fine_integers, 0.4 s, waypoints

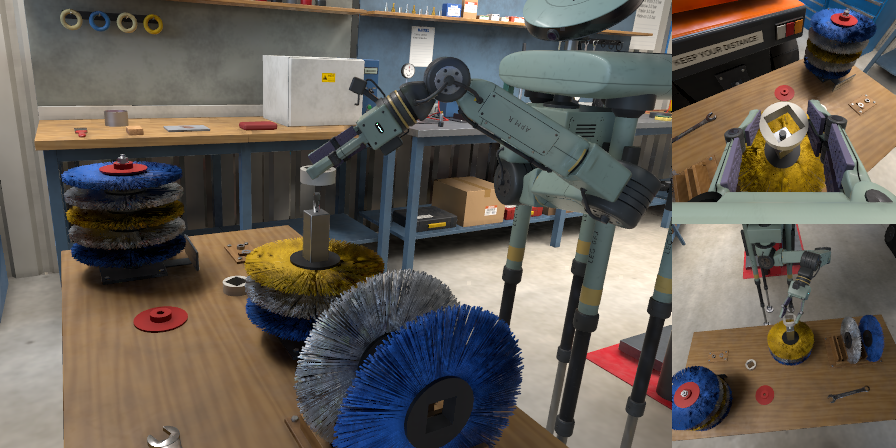R 788 170 322, 72 -33 -60, -41 -91 1, 58. Base. Camera 1053 1009 502, -32 -90 -31, -95 32 4
78826,16967,32218,25952,-5554,12855,5799,0,0,0

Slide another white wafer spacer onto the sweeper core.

78938,16996,24344,25940,-5618,12874,4887,1,0,0
